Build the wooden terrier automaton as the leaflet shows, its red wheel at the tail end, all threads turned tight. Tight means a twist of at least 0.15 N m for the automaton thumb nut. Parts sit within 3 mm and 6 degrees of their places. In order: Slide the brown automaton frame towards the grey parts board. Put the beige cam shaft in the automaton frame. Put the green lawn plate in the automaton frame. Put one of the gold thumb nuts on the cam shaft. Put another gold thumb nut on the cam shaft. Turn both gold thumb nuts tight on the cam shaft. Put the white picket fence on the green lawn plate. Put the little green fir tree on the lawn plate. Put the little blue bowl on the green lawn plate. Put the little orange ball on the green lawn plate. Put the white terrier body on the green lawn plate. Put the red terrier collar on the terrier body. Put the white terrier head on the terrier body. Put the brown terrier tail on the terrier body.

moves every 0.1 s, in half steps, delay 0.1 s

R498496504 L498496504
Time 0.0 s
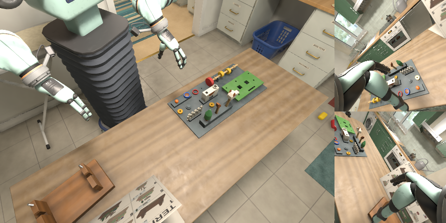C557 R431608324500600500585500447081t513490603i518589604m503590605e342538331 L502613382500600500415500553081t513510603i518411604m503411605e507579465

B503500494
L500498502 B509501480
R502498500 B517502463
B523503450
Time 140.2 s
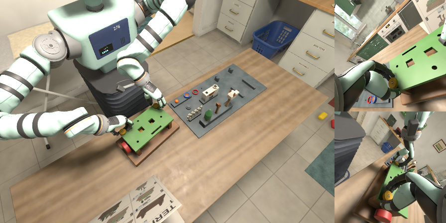C557 R456647325500600500581500559029t512518605i520560605m505560606e367606315 L486647354500600500404500528029t513482605i520440605m506440605e506565408

L498494504500484500500
hold
hold
hold
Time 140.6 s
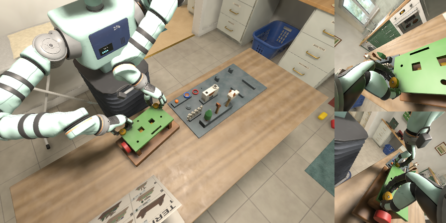C557 R456647326500600500580500560029t512518605i520560605m505560606e367606315 L486647355500600500401500514029t513482605i520440605m506440605e503564407

hold
R500496500t500505500i500495500m500494500 L496496502t500495500i500506500m500506500
R502496496500498500500 L496496502498498500500e486494497
Rt500505500i500495500m500494500 Lt500495500i500506500m500506500e482490498
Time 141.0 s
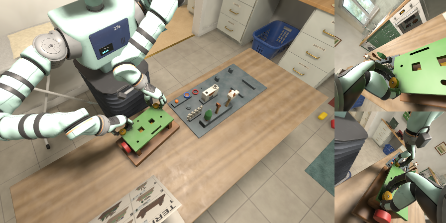C557 R456647325500600500580500560025t512520605i520558605m505557606e367607315 L486647354500600500401500514025t513480605i520442606m506442606e502563407

R500496502498500500500t500501500i500499500m500499500 L498496502500500500500t500495500i500500499m500500499
Rt501513496i499495498m500494497 Lt501492497i499506498m499506497
R500496504500502500500t502520493i499492497m500491495 L498498504500502500500t502480493i498513496m499512495
Rt502518494m500492496 Lt503470486i497519494m499518492
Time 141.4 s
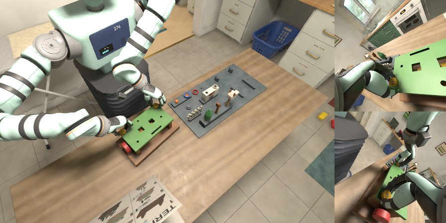C557 R456647325500600500580500560019t513523604i520554605m505554605e367606315 L486647354500600500401500514019t513475604i520444605m505444605e501562407

R500496504500504500500t502521493i499491498m500491496 L498496504500506500500t504466482i497521492m499520491
R500496504500520500500t503524490i498489496m499489495 L498496504500524500500
R501496506500538500500t503526489m499488495 L496496504500544500500t502468483m499518491
R501496506500546500500t504527489i498488496m499487495 L496496504500554500500t500471485i498518492m500516492
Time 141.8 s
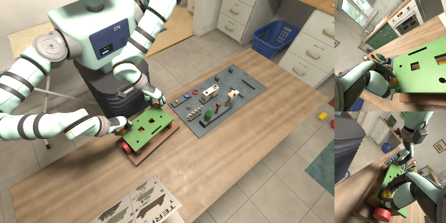C557 R456647324500600500586500550016t511524604i520553605m505553604e365605316 L486647354500600500404500526015t516473604i520445605m504446605e505562409

R500494504500548500500t506529488i498487496m499486494 L498496504500558500500t498475488i498517494m501514493
R500494504500548500500t509531486m499485493 L498496504498558500500t496478490i498516494m502513494
R502496504498548498500t511531486 L498496504498556502500t493480492i497514496m502512495e567536528
R502496502498548498500t513527489i498492497m500487494 L498496502500556502500t493481492m501511496
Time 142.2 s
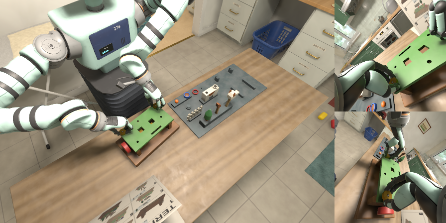C557 R456647325500600500599500516015t504524603i520549604m505553605e361601317 L486647355501600500423501564014t519472603i521445605m504447605e518567414

R502494502500546500500t516523492i498496498m500490496 L496496500500552500500t492483493i497515495m501509496
R502494502500528500500t518519495i499499499m500492497 L496496500500532500500t491484494i498513496m501507497
Rt516516496i499501500m499493497 Lt489486494i499512496m501505497
R500496502500502500500t510514497i500503501m499494498 Lt488486495i499514496m501504498
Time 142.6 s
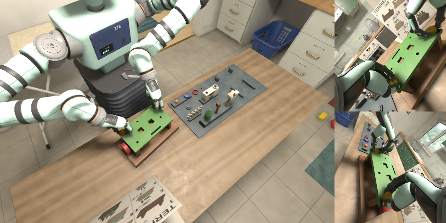C557 R457647325500600500600500491016t511522604i519549604m506553605e360599317 L486647355501600500445500583014t519473603i520443606m504449604e525571418

Rt508513497 L496496500498504502500t487487495
Rt508516495i500499500m499492497 Lt488485494
Rt508518494 L496496502500502500500t488484493i498514495
Rt501515495i499496498m500491496
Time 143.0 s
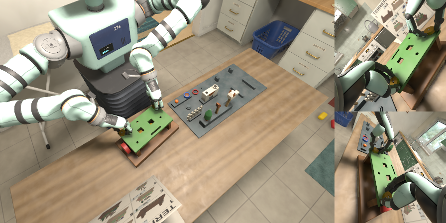C557 R457647325500600500600500490012t518527604i519550604m505553605e360599317 L486647355500600499446501584013t511473603i521444606m504450604e525571419

Rt499515494i499495498m500490495 Lt500486495i497516495m501505498
Rt495515494i499495498 L496496502t510488497i497512497m500505498
Rt495510496i500495499m500491496
Rt495506498i500498499m500493497 Lt505495499i499505499m500501500
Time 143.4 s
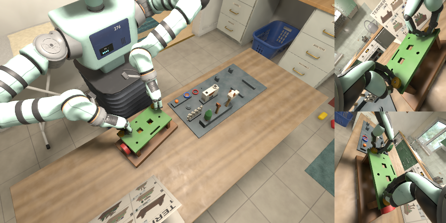C557 R457647325500600500600500490000t519538600i519547603m505549604e361599317 L486647354500600500446500584003t504466601i521447605m505454602e525571418

Rt495496502i501504501m500501500 Lt498500499i500500499m500498500
Rt494484504i501511502m500509501 Lt498501499i500500499m500497501
R496498500t494480504i501512502m500511501 Lt499502499i500499499m500496500
Rt493477504m500510501 Lt500502500i500499500m500496501
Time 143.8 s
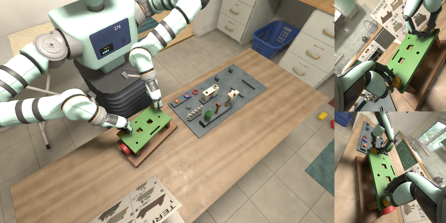C557 R457647325500600500600500490006t518535601i520553604m505553604e361599317 L486647355500600500446500584005t503467600i521445605m505453603e525571418

Rt493480503m500505501 Lt500503500i500498500m500496500
Rt493485501i500502500 Lt503508502i499494500m500492501
R500498502500502500500t498497500 Lt506510503i499495500m500492501
Rt501504500 Lt507510504i499497500m500493502
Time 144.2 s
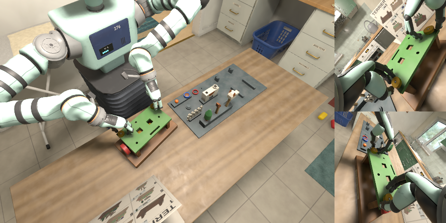C557 R456647324500600500599500490035t511512605i520560605m505561605e360599317 L486647354500600500446500584016t504472601i521441605m505446603e525571418

Rt502506500 Lt506507502m501496501
Lt505504501
R498496502 L498496502m500498500
R494496499 L494496501
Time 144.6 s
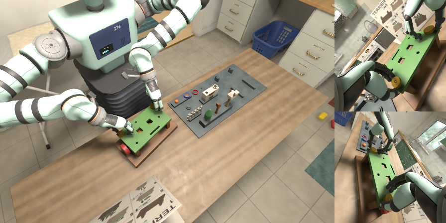C557 R457647325500600500599500489030t512518605i520560605m505561605e360599317 L486647355500600500446500584028t512480604i520440605m506441605e525571418

R493496495 L490498501
R493496495 L490498503500502500500
R496496496498512500500 L492496503500524500500
R498496500498534500500 L496496502500564502500
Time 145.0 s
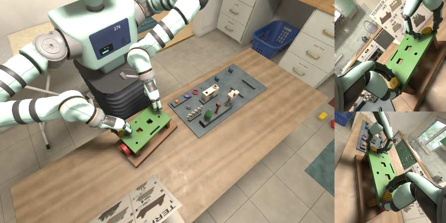C557 R455647323500600500599500488030t512518605i520560605m505561605e359598318 L484647354500600500449500586029t513481604i520440605m505440605e526572419

R500496504500536500500 L502498504500592502500
R502496504500520500500 L505498506500602500500
L503498506500600500500
L500498502498598502500
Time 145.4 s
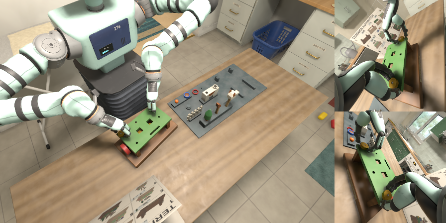C557 R455647323500600500595500468030t512518605i520560605m505561605e360598318 L484647355501600501515499599029t513481604i520440605m505440605e538582429

L498496500498578502500
L500494500498538502500
hold
hold
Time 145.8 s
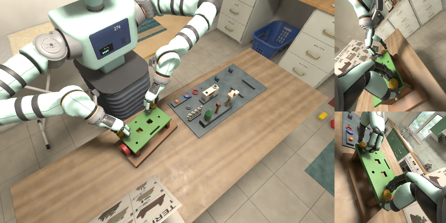C557 R455647323500600500595500468030t512518605i520560605m505561605e360598318 L484647354500600500557500582029t513481604i520440605m505440605e540587431

hold
hold
R500498502500498500500t500503500i500498500m500497500 Lt500499500i500502500m500501500
R502498504500496500500t500505500i500496500m500495500 L500498504500498500500t500496500i500504500m500504500
Rt500505500i500496500m500495500 Li500504500
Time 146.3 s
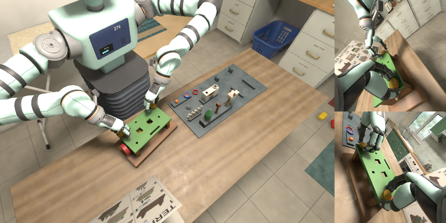C557 R455647323500600500595500470028t512519605i520559605m505559605e360598318 L484647354500600500557500582028t513480604i520441605m505440605e540586431

Rt500505500i500496500m500494500 Li500504500m500504500
R498496502500502500500t500501500i500495500 Lt500498500i500504500m500499500
Rt501508498i499497499m500496498 L500496502500502500500t500502500i499500500m501500500
Rt502523492i498491497m499489495 Lt501492498i499504499m500505499
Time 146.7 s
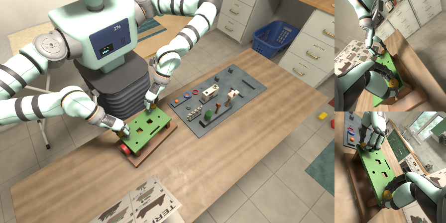C557 R455647323500600500595500469020t513522605i520554605m506555606e360598318 L484647354500600500556500583021t513477604i520445605m505442605e540587431

R500496504500504500500t504535483i498485494m499483491 L500498504t502478492i498510496m500512496
R500496502500522500500t504533484 Lt504466484i498517493m499517492
R500496502498542500500t502526489i498488496m499485493 Lt503473488i498514495m499514494
R502496502498548500500t501521492i498491497m499487495 Lt503476490i498512496
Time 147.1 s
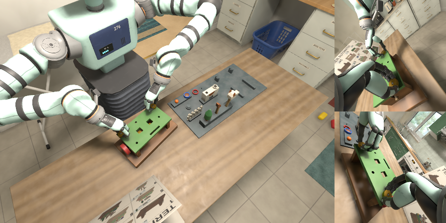C557 R455647323500600500591500458015t513526604i521552604m506555605e362599317 L484647354500600500557500582015t513473603i520447604m505444604e540587431

R502496502500548500500t502519493i498493498m499487495 Lt502478491m500513495
R500496500500550500500t504520493
R498496498500550500500t506520493m499488495
R498496500500550502500t508519493i499495498m498488495
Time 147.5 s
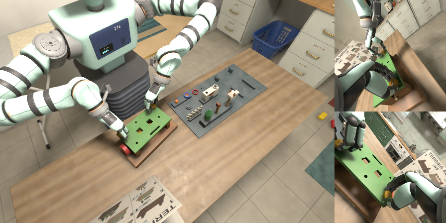C557 R456647323501600500569500428015t508526604i520551604m507556606e370600314 L484647354500600500557500582016t513473603i520446605m506444605e540587431

R498496500498548502500t509516495i499497499m498489496 Lt502480492i499511496m499512495
R498496498498530500500t510514496i499498500 Lt502482494i499510497
Rm498486495 Lt502484494m499511496
Rt511515495i498498499 Lt501485495i498509498
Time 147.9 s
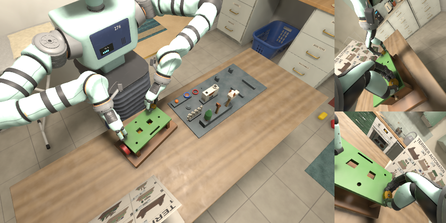C557 R456647323501600500548499412016t508525604i521551605m506556606e376600313 L484647354500600500557500582016t513473603i520446605m505444605e540587431

Rt511515496m499488495 Lt501486495i498508498m499510496
R498496500500502502500t508511497i499498499m500492497 Lt501490497i499506499m500507498
Rt503504499i500499500m500497499 Lt500496499i500502499m500503499
R498498502t499500500i500500501m500501500 L500498504500502500500t500501500i500500499m501500500
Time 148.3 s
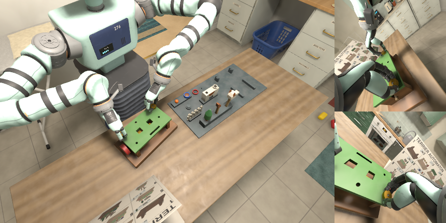C557 R456647323500600499547499412017t508524604i521552605m505556606e376600312 L484647354500600500557500582017t513474604i520446605m505443605e540587431

Rt500499500i500501500m500502500 Lt500501500i500499500m500499500
Rt500499500i500502500m500502500 Lt500502500i500499500m500498500
Rt501498500i500502500m500503500 Lt500502500i500498500m500498500
R498498502500502500500t502495500i500506500m500505500 Lt500503500i500497500m500497500
Rt503495500i499506500m500503500
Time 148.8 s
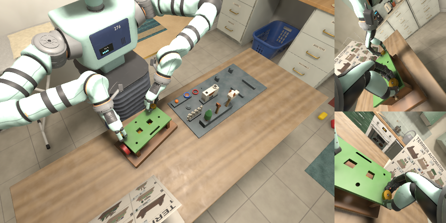C557 R455647323500600500547500412022t508522604i521555605m505559606e376599312 L484647355500600500558500582022t513476604i520443605m505441605e540587431

Rt504497500m500501499 Lt500503500m500499500
Ri499502500 Lt500503501m500501500
R500496504 Lt500503501i500499500
R500496504500494500500
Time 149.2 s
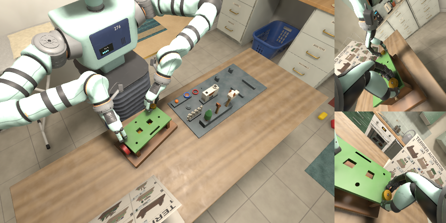C557 R455647323500600500546500411029t512519604i520560605m505560605e376599312 L484647355500600500558500582027t513480604i520441605m505439605e540587431

R498496504500466500500t501500500
R498496502500434500500
R498496502500420500500 L498496502
R498496502500418500500
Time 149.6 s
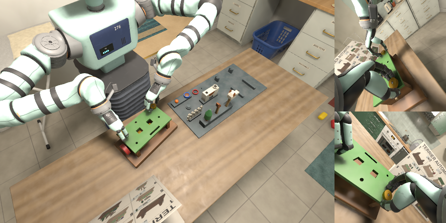C557 R455647323499600500573501432029t512519604i520560605m505560605e366600315 L484647355500600500558500582028t513481605i521440605m505440605e540587431

R500496502500418498500
R500496500502424498500
R502496500502452498500
R502496502500484498500
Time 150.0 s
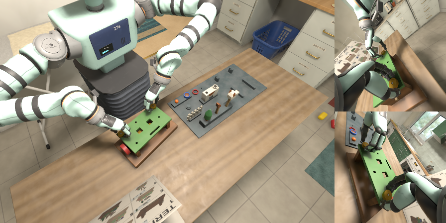C557 R455647323499600500598501482029t513519604i520560605m505560605e359599318 L484647354500600500558500582028t513481605i521440605m505440605e540587431

hold
hold
R498496504500498500500t500502500i500498500m500498500 L500498502498498500500t500497500i499502500m500503500
R498496502t500504500i500495500m500495500 L500498502500496500500t500495500i499505500m500505500
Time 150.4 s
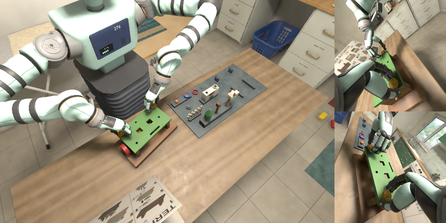C557 R455647323500600500599500485029t513519604i520560605m505560605e359599318 L484647354500600500557500582028t513481605i520440605m505440605e540587431

L498496502500498500500t500495500m500505500
Rt500503500i500495500m500495500 L498496502t500496500i500504500m500501500
Rt500503500i500496500m500495500 L500498504500502500500t501492498i500503499m500505498
Ri500498500m501500500 Lt502481493i499508497m499510495
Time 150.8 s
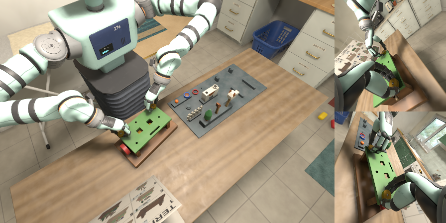C557 R455647323500600500599500486021t513522604i520555605m505556605e359599318 L484647354500600500557500582020t513477605i520445605m505443606e540587431

R500496504500502500500t501506499i499496499m500497499 Lt502479492i499509497m499512495
R498498504500506500500t502522492i498489496m500489495 Lt502480492i499511497m499513495
R498498504500524500500t505535483i497482493m499482491 Lt502478492i498511497m500514495
R500496504500544500500t505536481i497481492m499481490 Lt502477491
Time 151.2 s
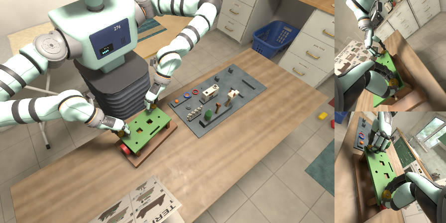C557 R455647323500600500598500481017t512525604i520554605m506555605e359598318 L484647354500600500557500582016t513474604i520446605m505444605e540587431

R500496504500552500500i497480491m498480490 Lt502479492m500513495
R500496504500554500500t508534483i498481493m497481491 Lt501481493i499508497m499510496
R500496504498554500500t510531485i498484494m495482492 Lt501485495i499507498m499509497
R500496502498554500500t512527488i498487495m497484493 Lt501487496i499505498m500508497
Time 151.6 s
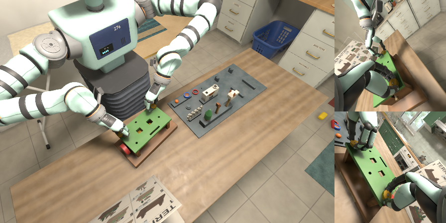C557 R455647323500600500584500445014t506526603i521551605m504554605e364599316 L484647354500600500557500582016t513474604i520446605m505444605e540587431

R502496502500556500500t513522492i497490496m503490496 Lt501489497i499505499m500507498
R502496502500556500500t514517495i497491497m502493497 Lt501490497i500504499m500507497
R502496504498554502500t515513497i497493498m500494498
R502496504498550502500t513511497i497494498m500495498
